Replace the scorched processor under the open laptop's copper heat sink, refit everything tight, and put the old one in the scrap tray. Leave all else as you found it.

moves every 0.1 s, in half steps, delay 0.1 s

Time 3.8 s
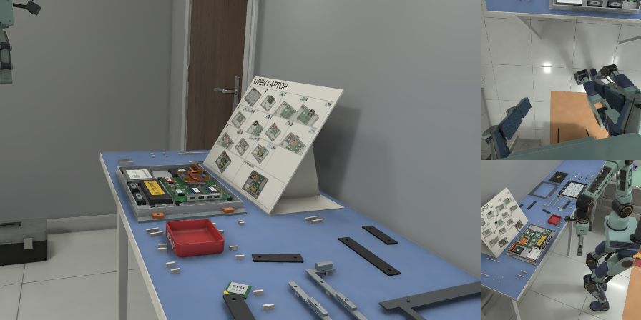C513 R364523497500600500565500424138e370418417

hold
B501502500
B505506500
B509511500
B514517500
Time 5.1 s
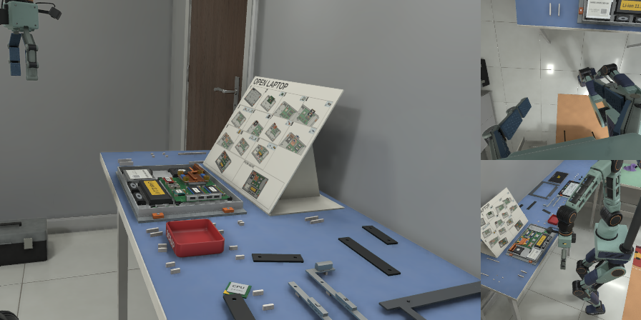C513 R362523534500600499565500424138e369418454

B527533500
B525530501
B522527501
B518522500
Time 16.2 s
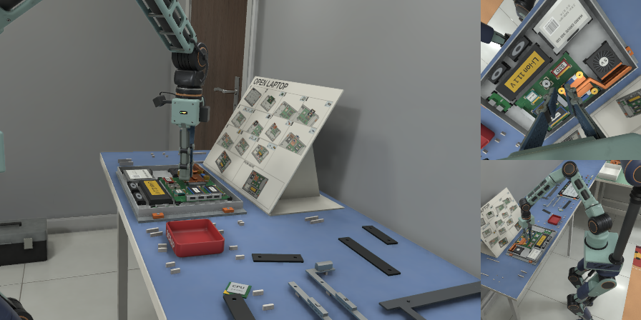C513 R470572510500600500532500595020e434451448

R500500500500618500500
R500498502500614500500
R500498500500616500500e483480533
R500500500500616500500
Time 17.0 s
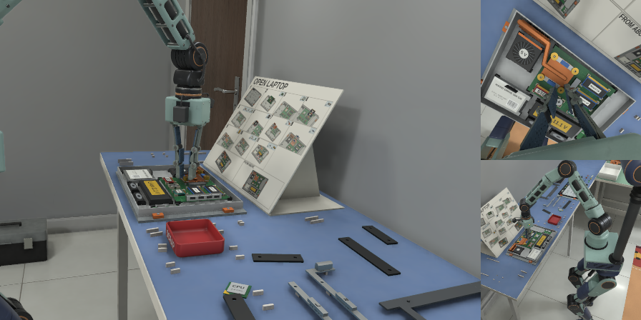C513 R471572510500600500586500450020e425442464

R500500500500616502500e484490531
R500500502500616502500
R500500500500614500500
R500500500500616500500
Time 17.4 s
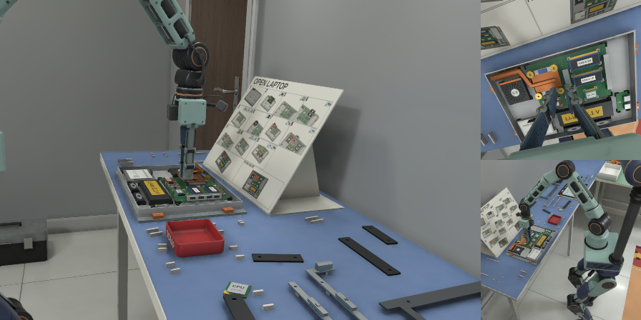C513 R471572510500600500517500401020e422440472

R500500500500616500500
R500500500500618500500
R498500500500618500500e484496531
R500500500500614500500
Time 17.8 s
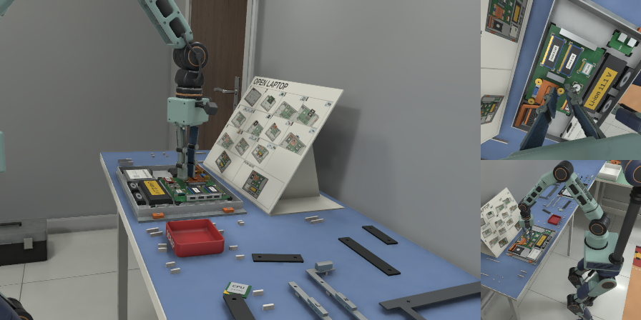C513 R470572510500600500435500424020e418439480

R500500500502616500500
R500500502500616500500
R500500500500616500500
R500500500500614500500
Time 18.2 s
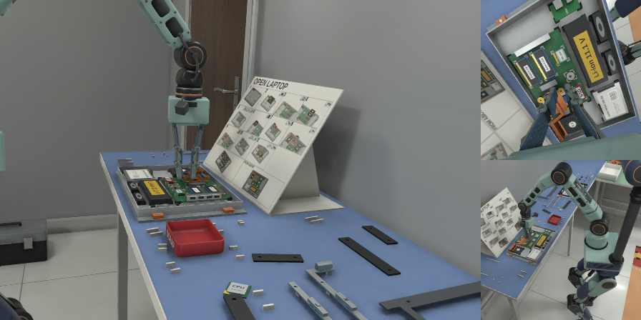C513 R471572510500600500400500502020e414439487

R500500500500616500500
R500502500500614500500e486506530
R500502500500610500500
R500502500500582500500
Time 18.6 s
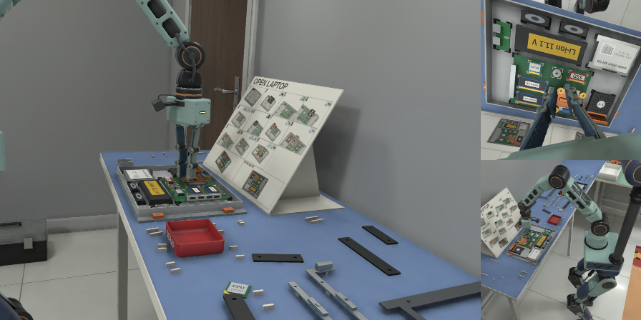C513 R471573510500600500436500577020e410440494

R500502502500550500480
R500502500500524500500e494506515
hold
hold
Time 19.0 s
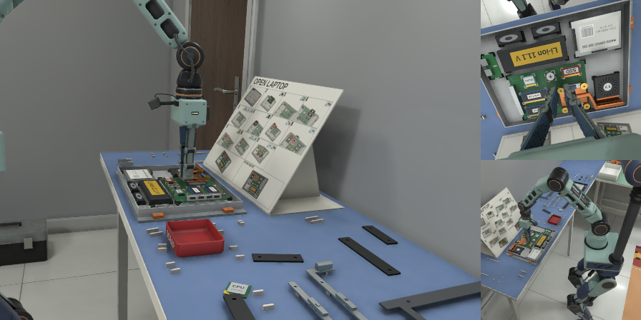C513 R471573510500600500456500590015e409440497

hold
hold
hold
hold
R500502500500450500500
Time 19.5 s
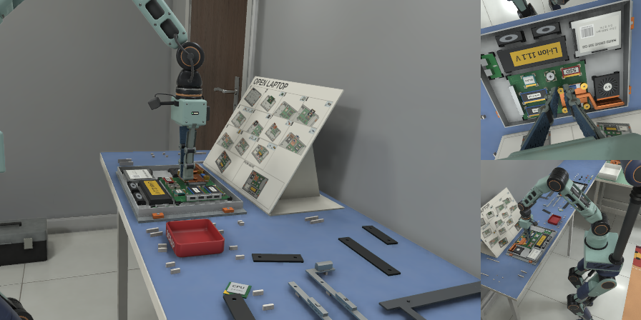C513 R471573510500600500456500590014e409441497

R500502500500402500500
R500502500500384500500
R500500500500382500500
R500500500500384500500
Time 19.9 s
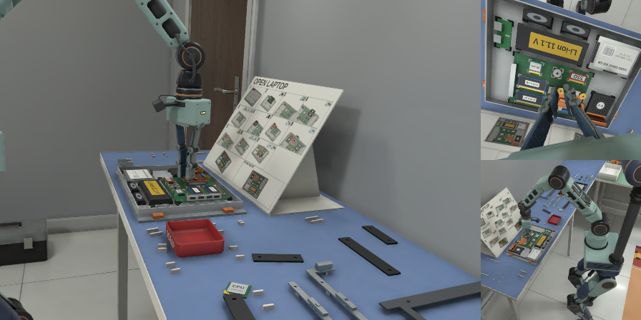C513 R471573510500600500409500541014e412439491

R500500500500384500500
R500500500500382500500e521496460
R500500500500384500500
R500500498500384500500
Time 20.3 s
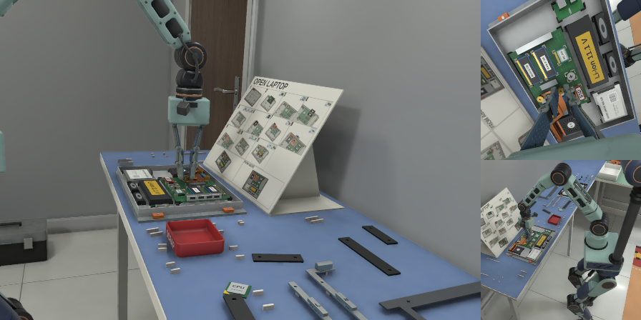C513 R471573510500600500410500456014e416439483

R500500498500382500500
R500500498500382500500
R500500498500384500500
R500500498500386500500e521506458
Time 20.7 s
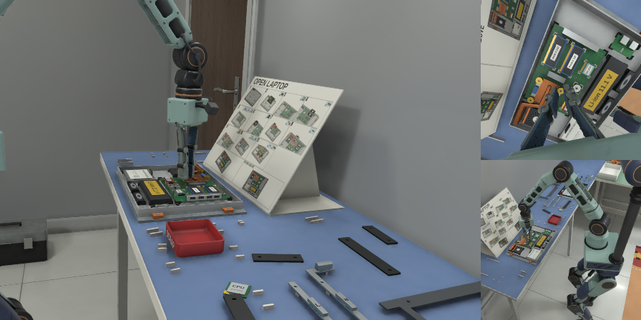C513 R470573510500600500476500403014e420439476

R500500498500382500500
R500500498500382500500
R500500498498382500500
R500500498498384500500
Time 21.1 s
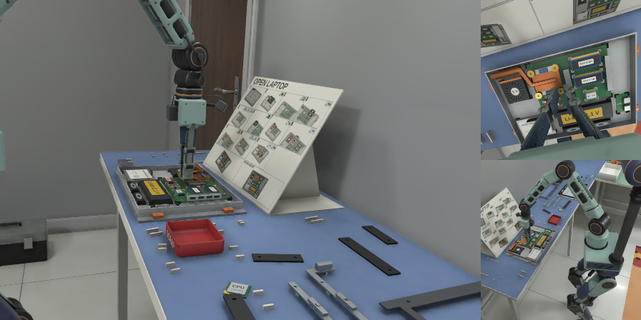C513 R470573510500600500560500420014e424441468

R500500498500384500500
R500500498500384500500e521516458
R500500498500386500500
R500500498500382500500
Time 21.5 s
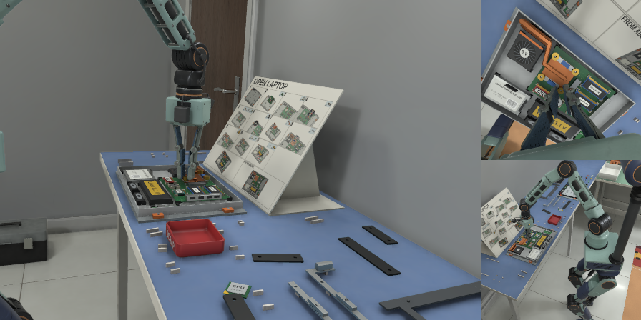C513 R471572510500600500600500495014e428444460

R499500498500384500500
R499500498500382500500
R499502498500382500500e520526462
R499502498498384500500
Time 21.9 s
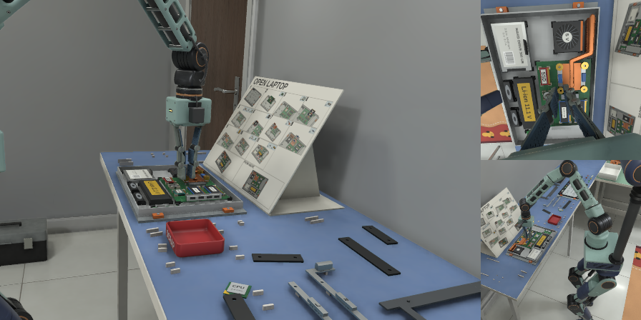C513 R471572510500600500567500574014e432449452

R499502498498386500500
R499502498500384500500e518532463
R499502498500388502500
R499502498500420502500
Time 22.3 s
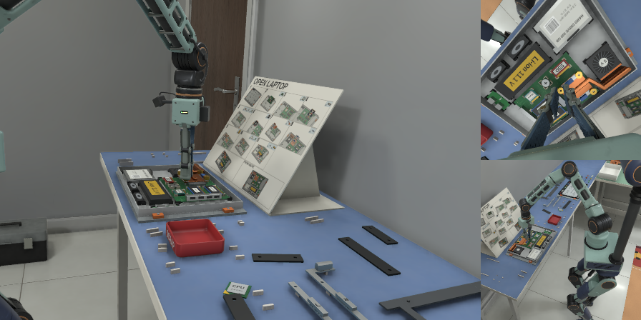C513 R471572510500600500486500599014e436455445

R499502498500452500510
R499502498500476500506
hold
R498500500
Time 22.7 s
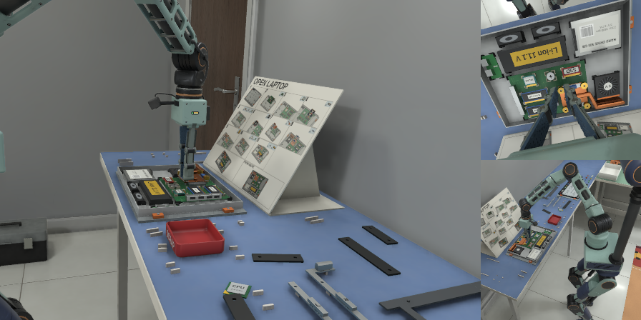C513 R471572510500600500455500589020e437456443

hold
hold
hold
R500500502500550500500
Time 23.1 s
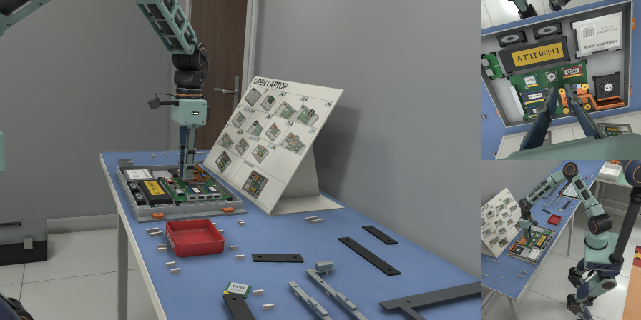C513 R471572510500600500455500589020e436456443

R500500502500598500500e490476524
R500498502500614500500
R500500498500618500500
R500500500500618500500
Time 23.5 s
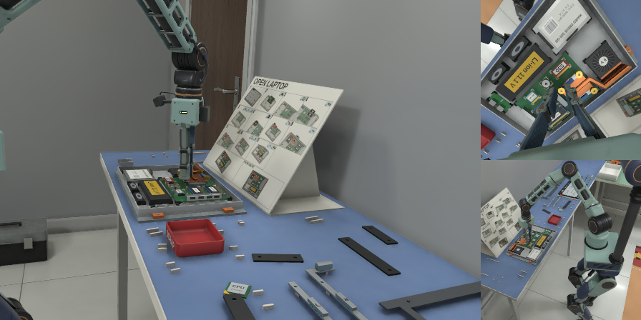C513 R471572510500600500533500594020e433450449

R500500502502616500500
R500500500502614500500e484480529
R500498500500618500500
R500498500500618502500
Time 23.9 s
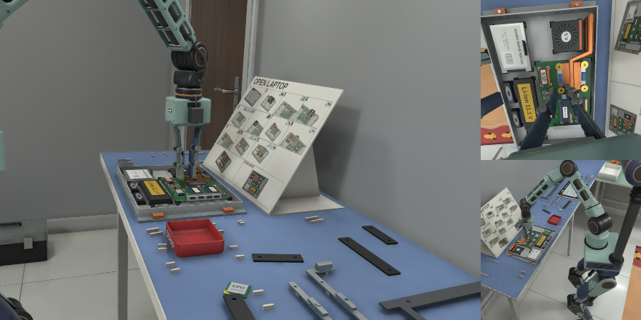C513 R470572510500600500594500535020e429445457

R500498502500618500500
R500500500500618500500
R500500500500614500500
R502500500500614500500e484490529
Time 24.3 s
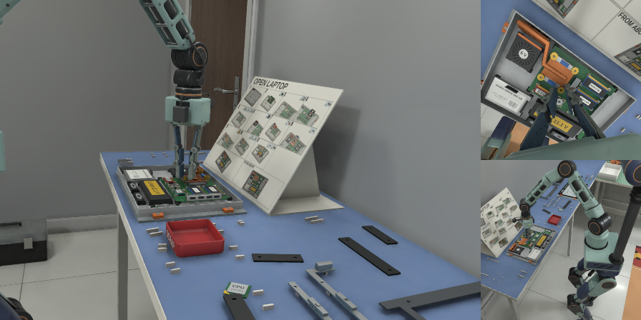C513 R471572510500600500587500450020e425441466

R500500500502616500500
R500500500502618500500
R500500500500616500500
R500500500500616502500
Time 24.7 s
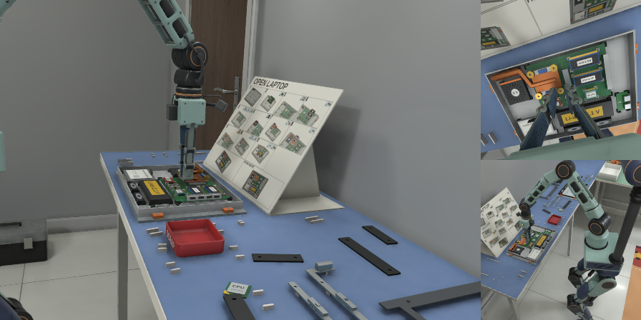C513 R470572510500600500517500401020e421439473

R500500500500616500500
R500500500500614500500
R500500502500616500500
R500500500500618500500e484498529
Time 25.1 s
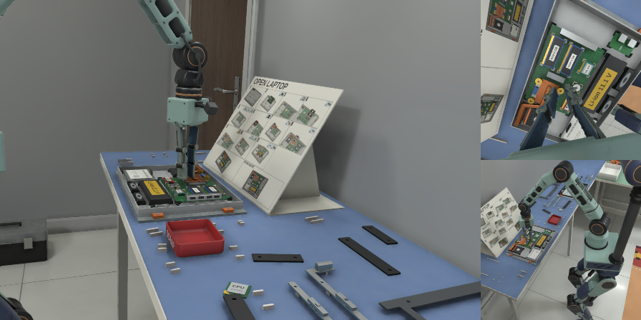C513 R471572510500600500435500424020e417438481

R500500500500616500500
R500500500502618500500
R500500502502616500500
R498500500500618500500
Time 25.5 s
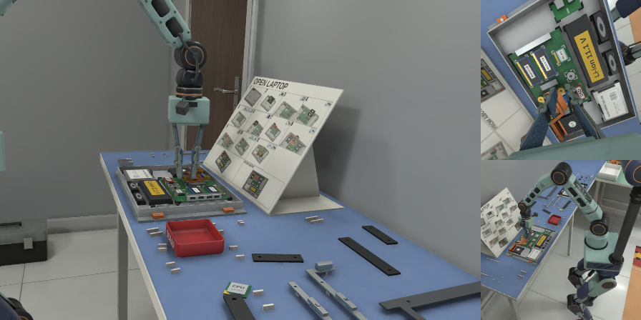C513 R471572510500600501400500501020e414439487

R498500500500618502500
R500502500500616500500
R502502500500612500500
R500500500500582500500
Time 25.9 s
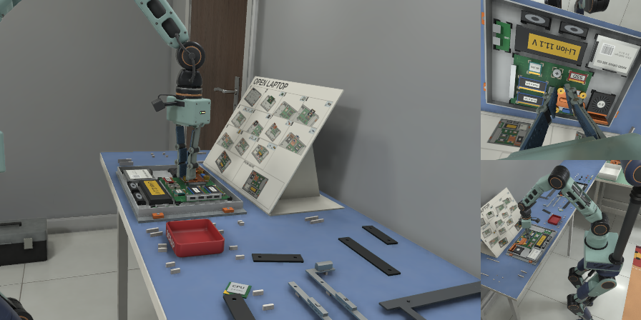C513 R471572510500600500437500577020e410440496

R500500500500548500480
R500500498500522500500
R500500500
hold
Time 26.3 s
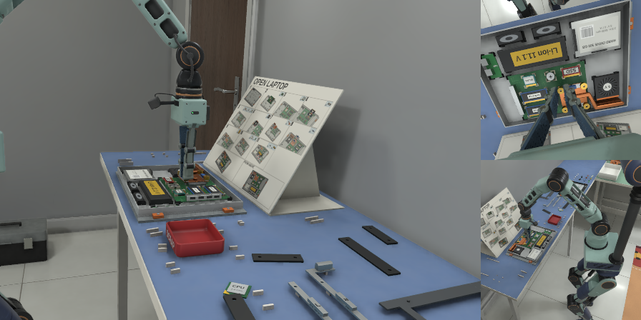C513 R471572510500600500456500590015e409441498

hold
hold
hold
hold
R500500500500452500500
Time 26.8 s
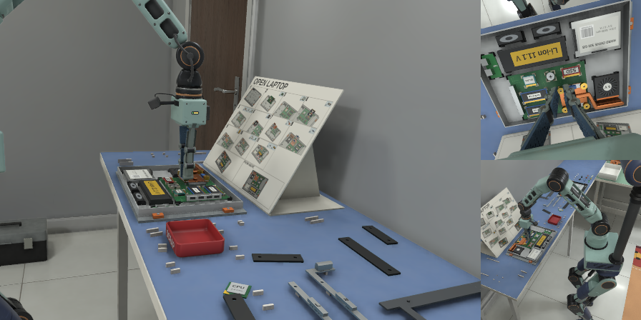C513 R471572510500600500456500590014e409441498

R500500500500402500500
R500500500498382500500
R500500500498382500500
R500500500500384500500
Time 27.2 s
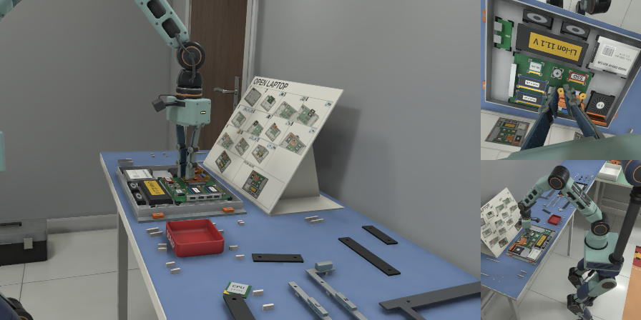C513 R471572510500600500409500541014e412439492

R500500500500382500500
R500500500500384500500
R500500500500384500500e519496457
R500500498500384500500
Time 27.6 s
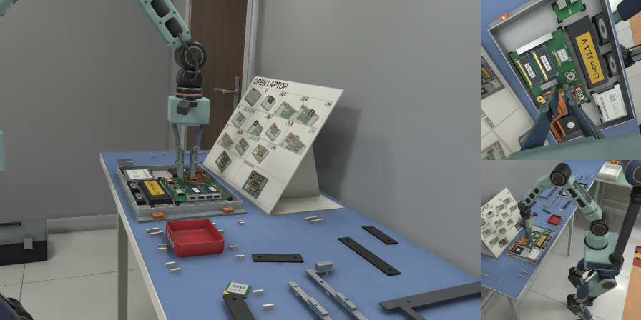C513 R471572510500600500410500457014e416439484

R500500498500382500500
R500500498500382500500
R500500498500384500500
R500500498500382500500
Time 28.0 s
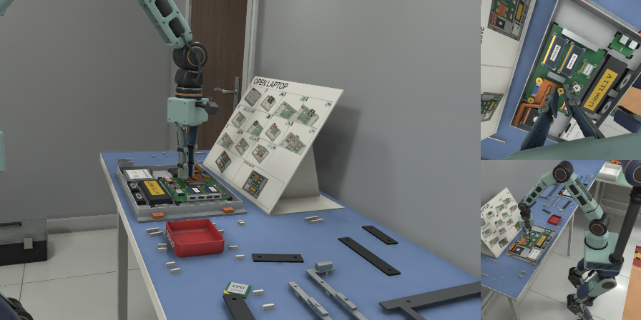C513 R471572510500600500477500403014e419439476

R500500498500384500500
R500500498500384500500e521508460
R499500498498386500500
R499500498498384500500
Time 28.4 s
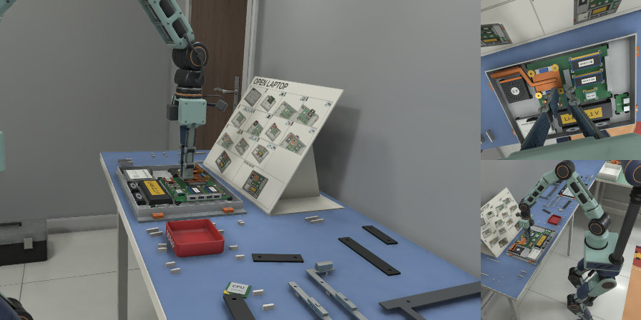C513 R471572510500600500560500420014e423440469

R499500498500384500500
R499500498500382500500e521516460
R499502498498382500500
R499502498498384500500
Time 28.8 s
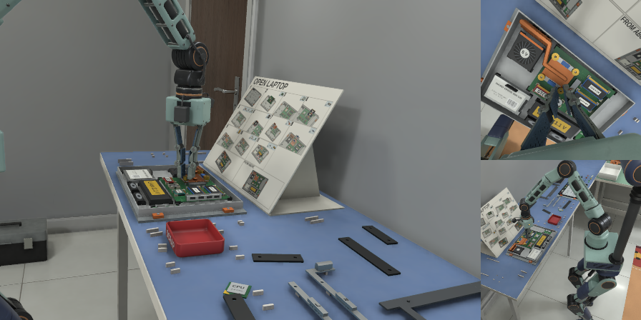C513 R471572510500600500600500496014e427443461

R499502498500386500500
R499502498500382500500e521524458
R499502498500384500500
R499502498500384500500
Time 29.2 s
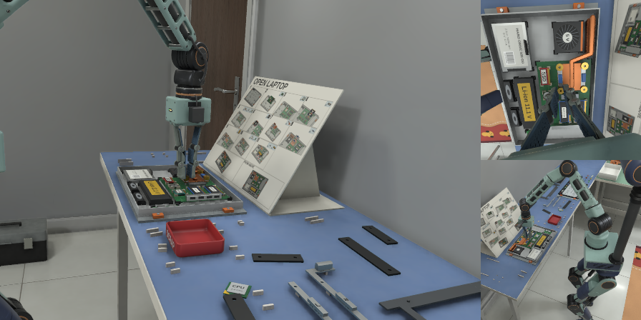C513 R471572510500600500567500574014e432448452

R499502498500386500500
R499502498498386500500
R499502498498390500500e519532468
R499502498500418500500
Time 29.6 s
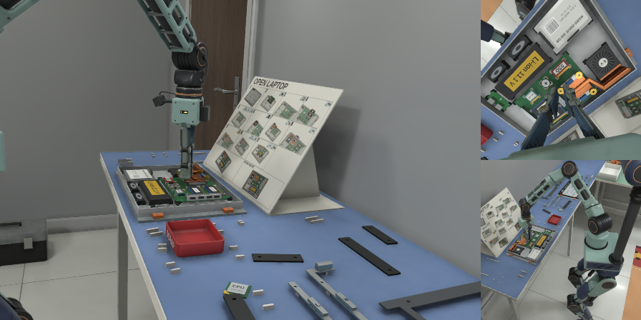C513 R471572510500600500487500599014e435454445

R499502496500450502510
R499502498500478502506
R500502498500494500500
hold
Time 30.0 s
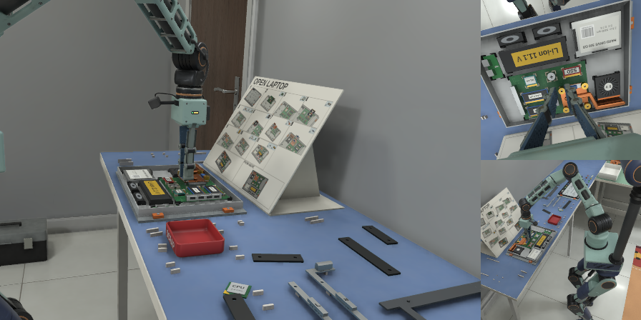C513 R471572510500600500456500590020e436456443

hold
hold
R498500501500548500500
R498500501500598500500
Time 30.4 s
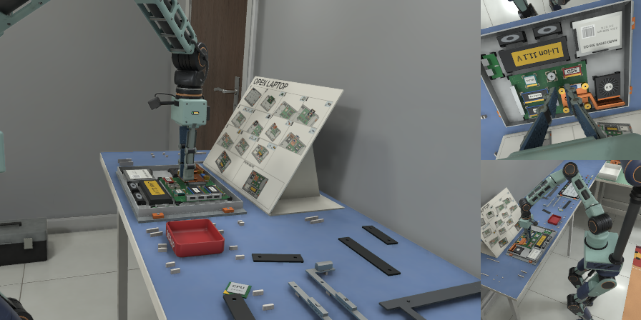C513 R471572510500600500468500595020e436455444

R500500502500616500500
R502500500502618500500
R502500500502616500500e484478529
R500498500500616500500
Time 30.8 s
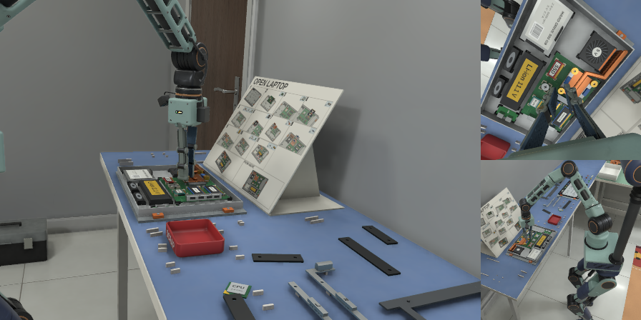C513 R471572510500600500553499585020e432449452

R500498500500616502500
R500500500500616500500
R500500500500616500500
R498500501502616500500
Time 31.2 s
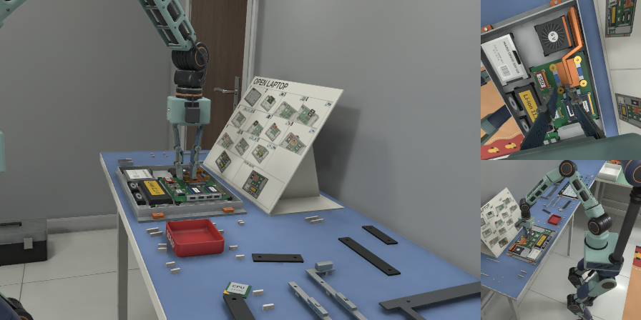C513 R470572510500600500599500515020e428444460

R500498500502618500500e484486531
R500500498500616500500
R502500500500614500500
R500500502500616502500
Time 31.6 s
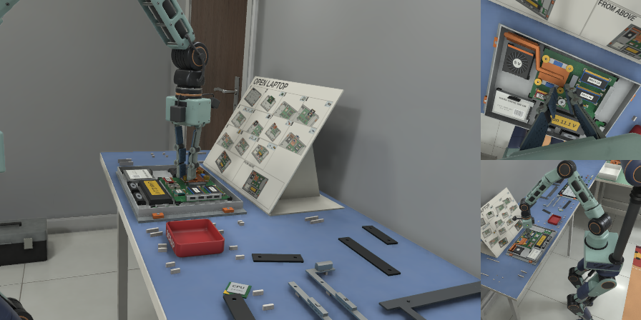C513 R471572510500600500581500442020e425441466

R500498500500618500500
R500500500500618500500
R498500500502618500500e484494529
R500500500502616500500
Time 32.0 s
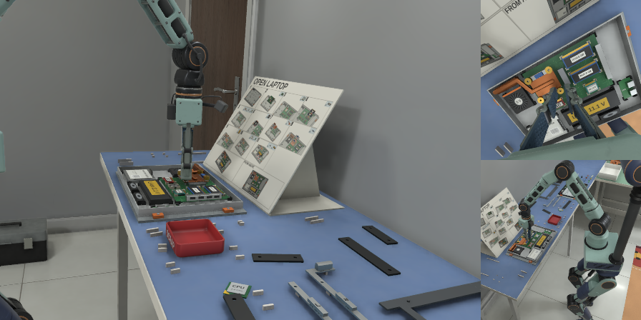C513 R470572510500600500495500400020e420439475

R500500500500616500500
R500500502500616500500
R500500500500616500500
R500500498500614502500
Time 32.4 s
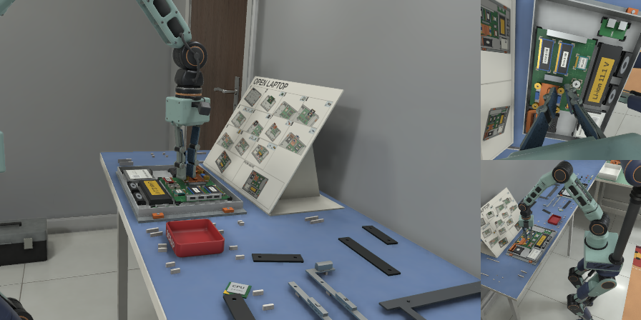C513 R470572510500600500420500440020e416438483

R500500500500618502500e486502530
R500500502500616500500
R500500500500616500500
R500502500500616500500
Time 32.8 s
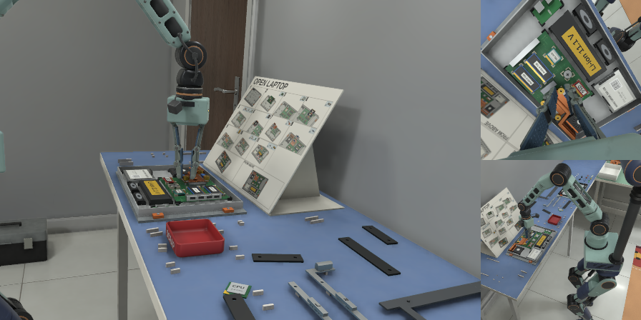C513 R471572510500600500403500524020e412439490

R500502500500616500500
R498500500500612500500
R500500500500584500500
R500500500500550500480
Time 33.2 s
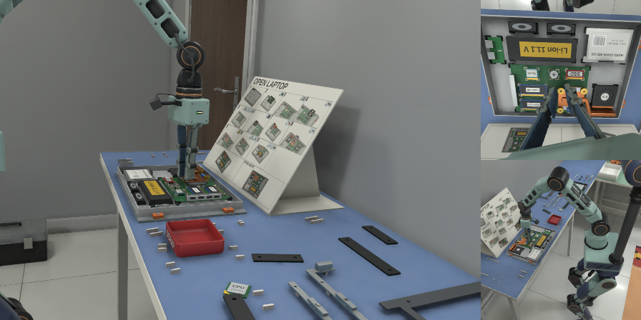C513 R470572510500600500447500585020e409441498

R500500500500522500500
hold
hold
hold
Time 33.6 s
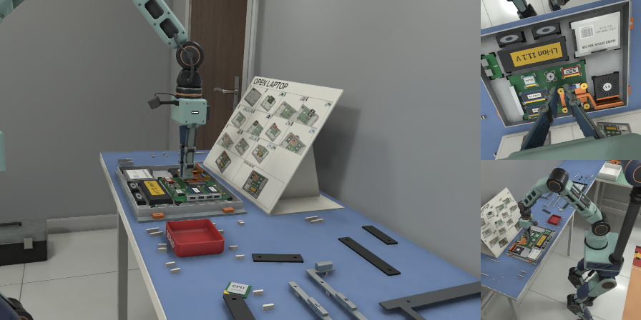C513 R471572510500600500456500590014e408441498

hold
hold
hold
R500500500500452500500
R500500500500404500500
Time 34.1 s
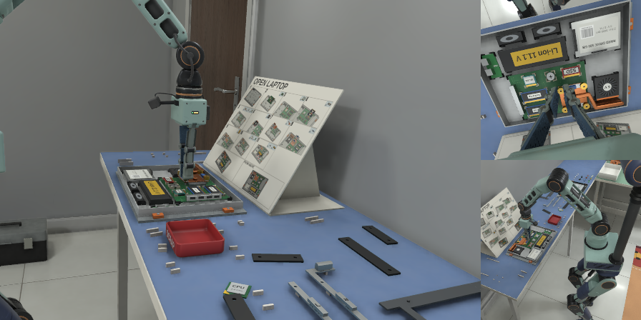C513 R471572510500600500452500587014e409440497

R500500500500386500500e519490459
R500500500500384498500
R500500500500382498500
R500500500500382500500
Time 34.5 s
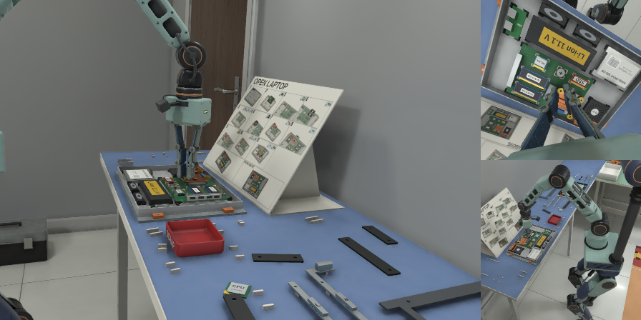C513 R471572510500600500402500520014e413439489

R500500500500386500500
R500500500500386500500
R500500500500386500500e518498461
R500500500500384500500
